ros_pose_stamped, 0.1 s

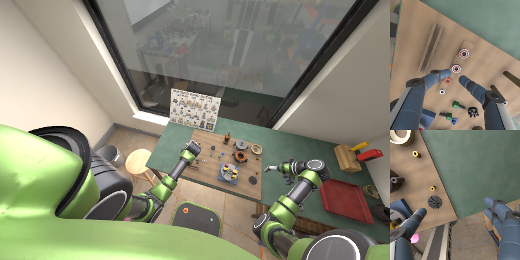R 454 -386 158, -1 -3 -100, -26 -96 3, 108, tips 0 -63 145, 12 62 146, -12 62 146. L 477 135 69, 0 -9 -100, 92 38 -4, 35, tips 0 16 146, 12 -16 146, -12 -57 147. Base. Camera 102 20 961, 54 17 -82, 29 -96 0
right_pose: {position: {x: 0.4544, y: -0.3862, z: 0.1581}, orientation: {x: 0.991, y: -0.133, z: -0.001, w: 0.015}}
right_gripper: {position: 0.1077}
right_thumb: {thumb_x: 0.0000, thumb_y: -0.0629, thumb_z: 0.1452}
right_index: {index_x: 0.0115, index_y: 0.0619, index_z: 0.1464}
right_middle: {middle_x: -0.0115, middle_y: 0.0619, middle_z: 0.1465}
left_pose: {position: {x: 0.4771, y: 0.1346, z: 0.0686}, orientation: {x: 0.556, y: 0.830, z: -0.038, w: 0.023}}
left_gripper: {position: 0.0353}
left_thumb: {thumb_x: 0.0000, thumb_y: 0.0158, thumb_z: 0.1458}
left_index: {index_x: 0.0115, index_y: -0.0159, index_z: 0.1465}
left_middle: {middle_x: -0.0115, middle_y: -0.0572, middle_z: 0.1469}
base: {forward: 0.0000, left: 0.0000, turn_left: 0.000}

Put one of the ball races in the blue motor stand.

right_pose: {position: {x: 0.4544, y: -0.3862, z: 0.1582}, orientation: {x: 0.991, y: -0.132, z: 0.000, w: 0.015}}
right_gripper: {position: 0.1080}
right_thumb: {thumb_x: 0.0000, thumb_y: -0.0632, thumb_z: 0.1456}
right_index: {index_x: 0.0115, index_y: 0.0619, index_z: 0.1467}
right_middle: {middle_x: -0.0115, middle_y: 0.0619, middle_z: 0.1467}
left_pose: {position: {x: 0.4780, y: 0.1340, z: 0.0570}, orientation: {x: 0.556, y: 0.830, z: -0.038, w: 0.023}}
left_gripper: {position: 0.0358}
left_thumb: {thumb_x: 0.0000, thumb_y: 0.0159, thumb_z: 0.1458}
left_index: {index_x: 0.0115, index_y: -0.0167, index_z: 0.1472}
left_middle: {middle_x: -0.0115, middle_y: -0.0570, middle_z: 0.1468}
base: {forward: 0.0000, left: 0.0001, turn_left: 0.000}
